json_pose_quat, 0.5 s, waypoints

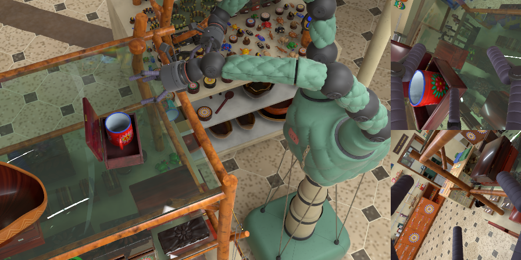R 477 -280 1480, 62 78 -7, 72 -60 -33, 102. L 759 -125 1650, 82 -38 -43, -55 -74 -38, 81. Camera 977 837 2811, -22 -53 -82, -92 39 0
{"right": {"position": [0.477, -0.280, 1.480], "rotation": [0.397, -0.703, -0.201, -0.555], "gripper": 0.102}, "left": {"position": [0.759, -0.125, 1.650], "rotation": [0.002, 0.766, -0.358, 0.533], "gripper": 0.081}}

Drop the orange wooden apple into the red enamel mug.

{"right": {"position": [0.478, -0.281, 1.480], "rotation": [0.397, -0.704, -0.200, -0.554]}, "left": {"position": [0.673, -0.327, 1.641], "rotation": [0.043, 0.697, -0.473, 0.537], "gripper": 0.094}}
